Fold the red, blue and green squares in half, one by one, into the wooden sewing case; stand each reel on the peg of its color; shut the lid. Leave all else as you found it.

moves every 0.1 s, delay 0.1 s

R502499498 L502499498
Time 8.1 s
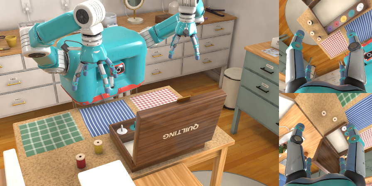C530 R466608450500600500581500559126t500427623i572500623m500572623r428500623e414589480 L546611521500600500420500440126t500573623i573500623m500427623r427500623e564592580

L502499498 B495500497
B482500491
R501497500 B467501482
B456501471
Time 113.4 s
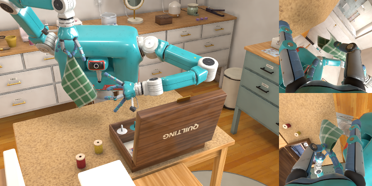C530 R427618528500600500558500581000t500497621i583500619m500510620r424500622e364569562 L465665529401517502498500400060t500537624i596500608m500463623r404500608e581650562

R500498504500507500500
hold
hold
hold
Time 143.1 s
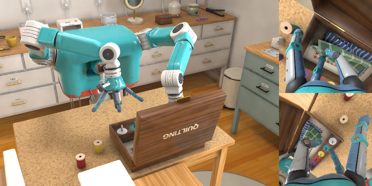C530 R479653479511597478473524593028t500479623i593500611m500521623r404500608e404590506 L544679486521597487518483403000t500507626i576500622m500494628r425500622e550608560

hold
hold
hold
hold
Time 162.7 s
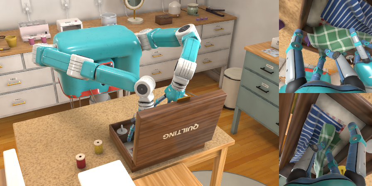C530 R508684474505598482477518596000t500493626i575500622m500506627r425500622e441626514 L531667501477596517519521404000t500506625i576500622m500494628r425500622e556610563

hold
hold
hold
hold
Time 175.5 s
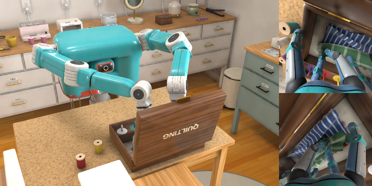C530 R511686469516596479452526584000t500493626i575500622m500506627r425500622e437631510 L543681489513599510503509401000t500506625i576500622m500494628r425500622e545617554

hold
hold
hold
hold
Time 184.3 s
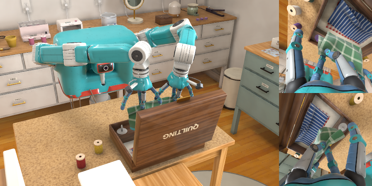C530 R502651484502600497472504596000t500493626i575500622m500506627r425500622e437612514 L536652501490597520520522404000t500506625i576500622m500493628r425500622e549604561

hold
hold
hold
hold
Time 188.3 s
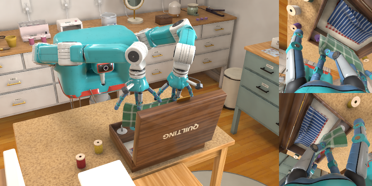C530 R499652482502600497472504596000t500493626i585500617m500506627r414500616e433610511 L536652500490597520520522404000t500506625i576500622m500494628r425500622e549604561

Ri494500503r506500503
Ri495500503r506500503
Ri495500502r505500503
Ri496500502r505500502
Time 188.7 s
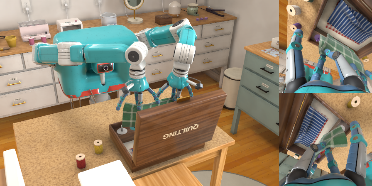C530 R499652482502600497472504596000t500493626i579500620m500506627r421500620e433610511 L536652500490597520520522404000t500506625i576500622m500494628r425500622e549604561

hold
hold
hold
hold
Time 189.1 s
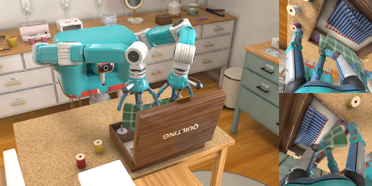C530 R499652482502600497472504596000t500493626i575500622m500506627r425500622e433610511 L536652500490597520520522404000t500506625i576500622m500494628r425500622e549604561

hold
hold
hold
hold
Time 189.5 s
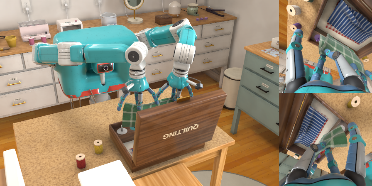C530 R499652482502600497472504596000t500493626i575500622m500506627r425500622e433610511 L536652500490597520520522404000t500506625i576500622m500494628r425500622e549604561

hold
hold
hold
hold
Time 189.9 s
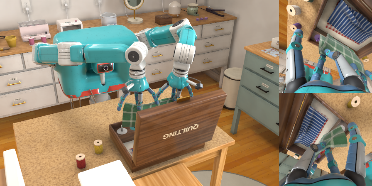C530 R499652482502600497472504596000t500493626i575500622m500506627r425500622e433610511 L536652500490597520520522404000t500506625i576500622m500494628r425500622e549604561

hold
hold
hold
hold
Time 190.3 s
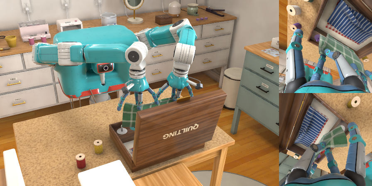C530 R499652482502600497472504596000t500493626i575500622m500506627r425500622e433610511 L536652500490597520520522404000t500506625i576500622m500494628r425500622e549604561

hold
hold
hold
hold
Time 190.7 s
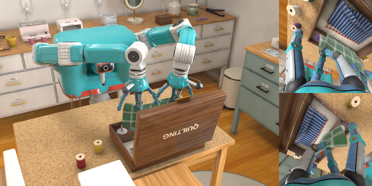C530 R499652482502600497472504596000t500493626i575500622m500506627r425500622e433610511 L536652500490597520520522404000t500506625i576500622m500494628r425500622e549604561

hold
hold
hold
hold
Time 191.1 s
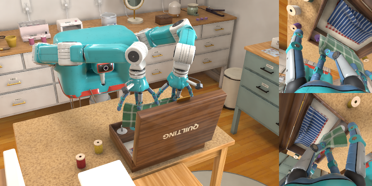C530 R499652482502600497472504596000t500493626i575500622m500506627r425500622e433610511 L536652500490597520520522404000t500506625i576500622m500494628r425500622e549604561

hold
hold
hold
hold
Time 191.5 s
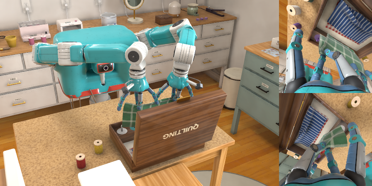C530 R499652482502600497472504596000t500493626i575500622m500506627r425500622e433610511 L536652500490597520520522404000t500506625i576500622m500494628r425500622e549604561

hold
hold
hold
hold
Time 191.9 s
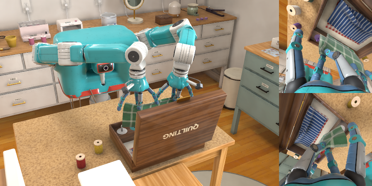C530 R499652482502600497472504596000t500493626i575500622m500506627r425500622e433610511 L536652500490597520520522404000t500506625i576500622m500494628r425500622e549604561

hold
hold
hold
hold
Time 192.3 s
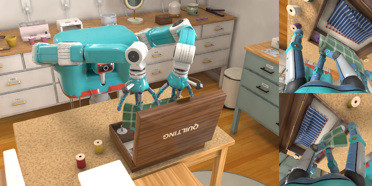C530 R499652482502600497472504596000t500493626i575500622m500506627r425500622e433610511 L536652500490597520520522404000t500506625i576500622m500494628r425500622e549604561

hold
hold
hold
hold
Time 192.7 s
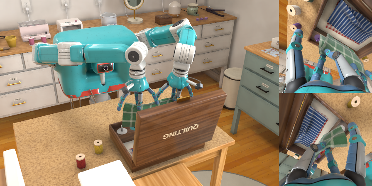C530 R499652482502600497472504596000t500493626i575500622m500506627r425500622e433610511 L536652500490597520520522404000t500506625i576500622m500494628r425500622e549604561

hold
hold
hold
hold
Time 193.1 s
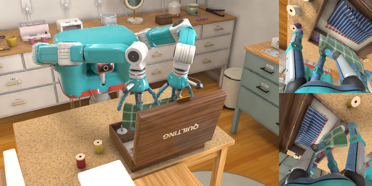C530 R499652482502600497472504596000t500493626i575500622m500506627r425500622e433610511 L536652500490597520520522404000t500506625i576500622m500494628r425500622e549604561

hold
hold
R502510499500498500500 L501507501
R503521498500496500500 L501515502
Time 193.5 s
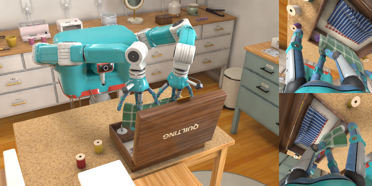C530 R499652482502600497472504596000t500493626i575500622m500506627r425500622e433610511 L536652500490597520520522404000t500506625i576500622m500494628r425500622e549604561

R504527498500495501500 L501520502501500501500
R504528498500494501500 L501520502
R504527498499494500500 L501520501501501500500
R504526496499495500500 L502520498501501499500
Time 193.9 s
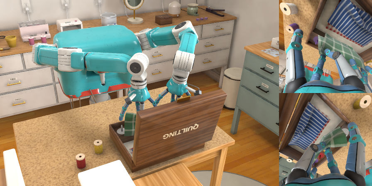C530 R500664482501600497464503593000t500493626i575500622m500506627r425500622e433615509 L536660502489597521520522405000t500506625i576500622m500494628r425500622e552606562

R505522493498495500500 L503520495501502498500
R506519492497495500500 L505518492500503498500
R506516491497495500500 L506517491500503497500
R506515491497496500500 L505516490500503497500
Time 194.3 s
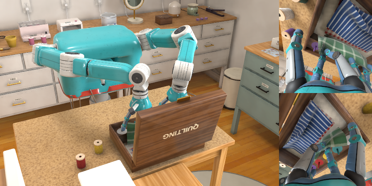C530 R502673479502600493457507590000t500493626i575500622m500506627r425500622e434620508 L537669500493597522517523404000t500506625i576500622m500494628r425500622e551611559

R506514491497496500500 L505515490500503496500
R506513490497496500500 L506515490500503496500
R506512490497497500500 L506513490499503496500
R506512491497498500500 L506512490498503496500
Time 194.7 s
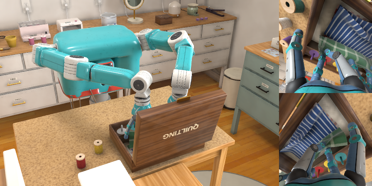C530 R504679475502599489452511587000t500493626i575500622m500506627r425500622e437625510 L539676496499598522514522404000t500506625i576500622m500494628r425500622e547616555

R506511492498498500500 L505510491498503497500
R505509492498498500500 L505509492499503497500
R504505495 L504505495
hold
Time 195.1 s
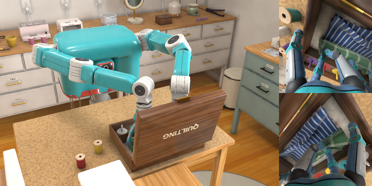C530 R506683472503599486450513585000t500493626i575500622m500506627r425500622e441629514 L541680492504598520511519403000t500506625i576500622m500494628r425500622e544619553

hold
hold
R501500498 L501500499
hold
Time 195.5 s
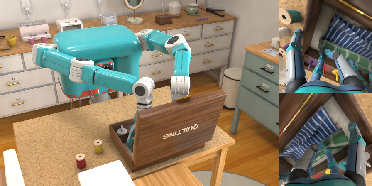C530 R506684472503599486450514585000t500493626i575500622m500506627r425500622e442629514 L541680492505598520511519403000t500506625i576500622m500494628r425500622e544620553

hold
hold
Rt500516490i502500499m500475486r498500499 Lt500485491i502500499m500525486r498500499
Rt500504495i510500495m500490494r492500496 Lt500497495i510500495m500510493r491500496
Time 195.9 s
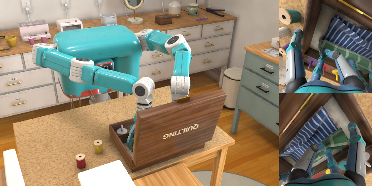C530 R506684472503599486450514585000t500493626i575500622m500506627r425500621e442630514 L541680492505598520511519403000t500506625i576500622m500494628r424500622e544620553

Rt500489499i515500492m500509496r484500491 Lt500513500i512500493m500491498r485500491
Rt500486498m500513496 Lt500514499i516500489m500485497r485500491
Rt500486499i510500493m500522498r489500493 Lt500515499i512500491m500478498r489500492
Rt500494499i504500497m500514499r492500494 Lt500507499i509500493m500488498r492500494
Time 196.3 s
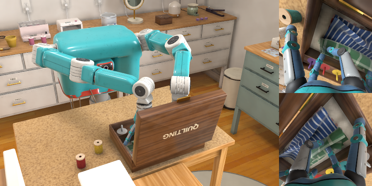C530 R506684472503599486450514585016t500482623i588500616m500511623r410500614e442630514 L542680492505598520511519403017t500517624i590500614m500487625r409500613e544620553

Ri505500496m500506500 Lt500502500m500496499
Ri506500495 Lt500499500i502500498
hold
Ri508500494
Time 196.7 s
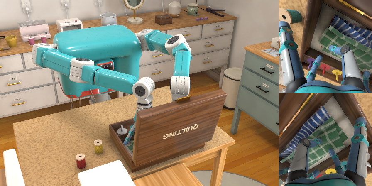C530 R506684472503599486450513585029t500479623i588500615m500521623r404500609e442630514 L542680492505598520511519403029t500521623i596500609m500479624r404500609e544620553

Ri509500492
Ri510500491
R500499498499500501500i511500490 L500499499499500500500
R499499497498500501500i512500488 L501499498
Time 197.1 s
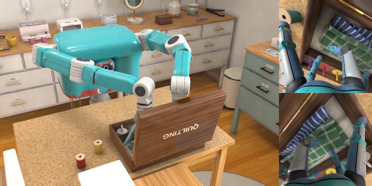C530 R506684472503599486449513585029t500479623i589500614m500521623r404500609e442630514 L541680492505598520511519403028t500521623i596500609m500479624r404500609e544620553

Ri513500488 L502499497499500499500
R499498496498501501500 L501500497498500499500
R501499498498500502500i503500496 L501500498498500500500
R501499499498500502500i498500502 L502499498498500500500
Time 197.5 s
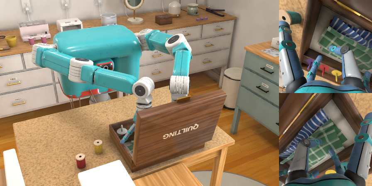C530 R505683471502599483450515585029t500479623i600500604m500521623r404500609e441629514 L542680492506598517511517402028t500521623i596500608m500479624r404500609e544619553

R500500498498500501500i496500504
R500500497498501501500 L501499498499500500500
R501499497498501501500 L502500498498500500500
R502499499498500501500 L502500498498500500500
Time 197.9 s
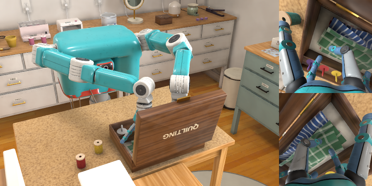C530 R505684471500598480450517585029t500479623i597500608m500521623r404500609e441629514 L542680491506599515511515402028t500521623i596500608m500479624r404500609e545618554

R500499498498500501500 L502499498498500500500
R500500497 L501499497
R501499497499500501500 L502499497499500500500
R501499498498500502500 L502500498498500500500
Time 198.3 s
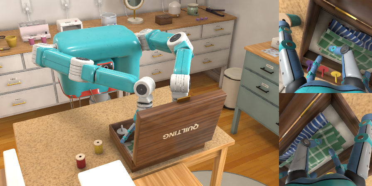C530 R505683470499598478450518585029t500479623i596500608m500521623r404500609e441629514 L542680490506599513511512401028t500521623i596500608m500479624r404500609e546618554

R500499498 L502500498
R500500498498501501500 L501499498498500500500
R500500497498501501500e499504498 L501500498
R501499498498500501500 L502500498499500499500
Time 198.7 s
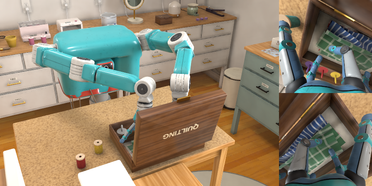C530 R504683469497597475450520584029t500479623i596500608m500521623r404500609e442629515 L542680490506599510511509401028t500521623i596500608m500479624r404500609e547617555

R501500498498500501500 L502500498498500499500
R500499497498500501500 L501499498
R500500497499501501500 L501499498498500500500
R501500497499501501500 L502500497498500500500
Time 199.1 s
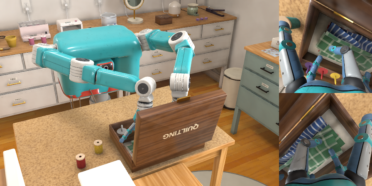C530 R504683469495596472450522584029t500479623i596500608m500521623r404500609e442630514 L543680489507599508512507401028t500521623i596500608m500479624r404500609e548616556

R502500497499500500500 L502500497498500500500
L502500498498500500500
R501499497499500499500 L502500498498500500500
R502499497 L502499498498500499500
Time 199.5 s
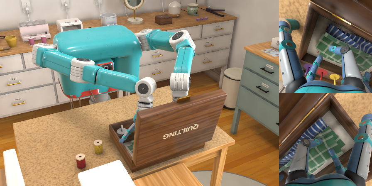C530 R504683468495596471450523584029t500479623i596500608m500521623r404500609e442630515 L543680489508600504512503401028t500521623i596500608m500479624r404500609e549616556

R502500497499501499500 L501499497498500499500
R502500498 L501500497498500500500
R501500497499500500500
L501500499499500500500
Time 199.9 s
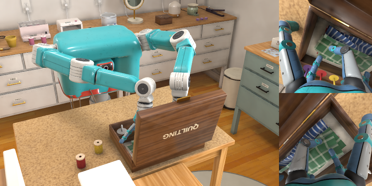C530 R504683467496595470451525584029t500479623i596500608m500521623r404500609e442630514 L544680488509600501512500401028t500521623i596500608m500479624r404500609e550615557

hold
hold
hold
R502499498 L502499498
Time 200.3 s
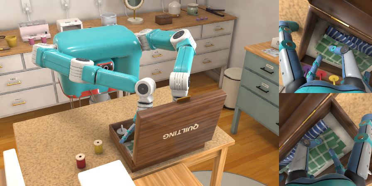C530 R504683467496595469451525584029t500479623i596500608m500521623r404500609e442630514 L544680488509600501512500401028t500521623i596500608m500479624r404500609e550615557

R502499498499500499500 L502499498499500500500
R502499498 L502500498498500499500
R501500497 L502500497497500499500
R502500497
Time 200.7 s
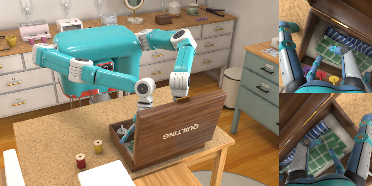C530 R504683466497595468451526583029t500479623i596500608m500521623r404500609e441629514 L544680487510600499512498401028t500521623i596500608m500479624r404500609e551615558

R502500497499501499500 L502499498498500500500
L501499497498500500500
R501499497499500499500 L501499497498500500500
R502500497499500500500 L501500498498500499500
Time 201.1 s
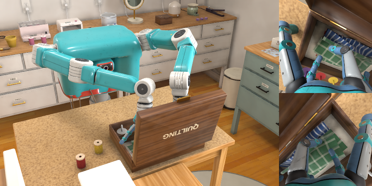C530 R505683466498594467452528583029t500479623i596500608m500521623r404500609e441629513 L544680486510599495512494401028t500521623i596500608m500479624r404500609e551614558

R502500496499500500500 L502500498498499499500
R502500497499500499500 L502500497498499500500
L502500497498500500500
R501499497499500500500 L502500498498500500500
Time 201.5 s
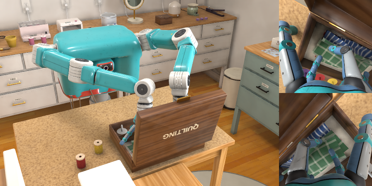C530 R505683465499594466453530583029t500479623i596500608m500521623r404500609e441630513 L545680485511599492512491401028t500521623i596500608m500479624r404500609e552614559

R502499497499500500500 L502499498498500499500
R502499498499500499500 L502499498498500499500
R502500498 L501499497498500500500
R501500497499501499500 L502500497498500500500
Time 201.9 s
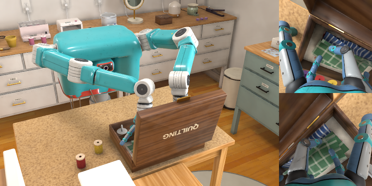C530 R505683464500593464453531582029t500479623i596500608m500521623r404500609e440629513 L545680485512599489512488401028t500521623i596500608m500479624r404500609e553613559

R502500497 L502500498498500500500
R502500497499500500500 L501500498498500499500
R502500497499500500500 L501500497497500499500
R502499497499500499500 Le500495502
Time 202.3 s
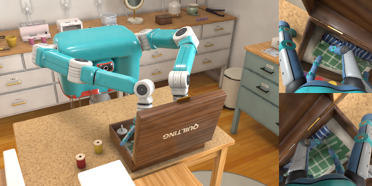C530 R505683463500593463454533582029t500479623i596500608m500521623r404500609e440630513 L545680484513598486512485402028t500521623i596500608m500479624r404500609e553613560

L502499498498500500500
R501500497499500499500 L501499498498500500500
R502500497 L502500497498500500500
R502500497 L502500497498500500500
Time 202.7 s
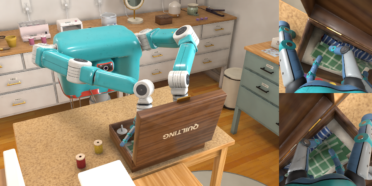C530 R506683462502592462454535582029t500479623i596500608m500521623r404500609e440629512 L546680483513598483512481403028t500521623i596500608m500479624r404500609e554611561

R502499497499500500500 L502500498498499499500
R501499497499500499500 L502499498498499499500
R501499497499501499500 L501499497498500500500
R502500497499501499500 L502500497498500500500
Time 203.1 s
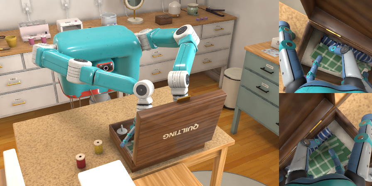C530 R506683461502592461455536582029t500479623i596500608m500521623r404500609e440629512 L546680482514597480513478403028t500521623i596500608m500479624r404500609e554611561

R503500498 L502500498498500500500
R502500498499500500500 L502500498498500499500
R501500497 L501499497498500499500
R501500497499500499500 L501500498498500500500
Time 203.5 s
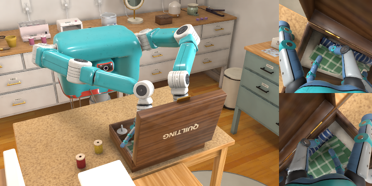C530 R506683461503591459456538581029t500479623i596500608m500521623r404500609e440630512 L547680482515596477512475404028t500521623i596500608m500479624r404500609e555611562

R502499497 L502500498498500500500
hold
hold
hold
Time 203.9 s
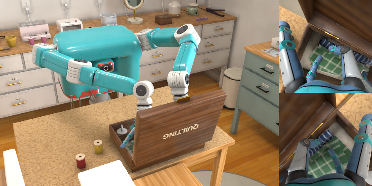C530 R506683460504591458456539581029t500479623i596500608m500521623r404500609e439630512 L547680481516596475512473405028t500521623i596500608m500479624r404500609e555610562

hold
R501500499
R500498500 L500499500
R497489502501501499500 L499497501500498502500
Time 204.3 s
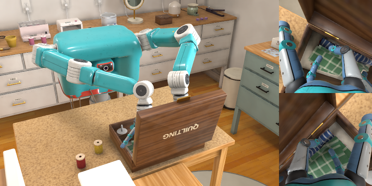C530 R506683460504591458456539581029t500479623i596500608m500521623r404500609e439630512 L547680481516596475512473405028t500521623i596500608m500479624r404500609e555610562

R492477506502502497500 L497494503500497504500
R483467511504503496500 L496493505500497504500
R474463515506503495500 L496493506500496504500
R466466517508504496500 L496493505500496505500
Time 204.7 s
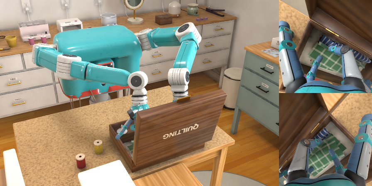C530 R501673464506592462460538584029t500479623i596500608m500521623r404500609e431622506 L545677483512596475518473405028t500521623i596500608m500479624r404500609e556609563

R461470518509505496500 L496493505500496505500
R459474519509506497500 L496493505500496505500
R458475519509506497500 L496493504500496505500
R456479518508507498500 L496494502500496506500
